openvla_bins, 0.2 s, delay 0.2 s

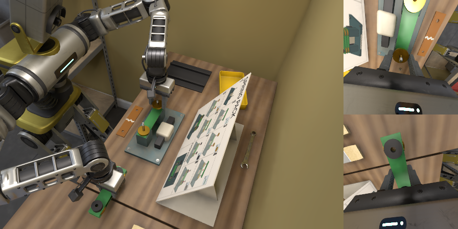R -192 232 787, -2 63 78, -92 -32 23, 35. L -52 -43 955, -2 63 78, -92 -32 23, 41. Base. Camera 823, 2 -63 -78

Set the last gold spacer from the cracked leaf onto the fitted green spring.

128 128 128 128 128 128 59 128 131 131 128 128 128 72 128 128 128
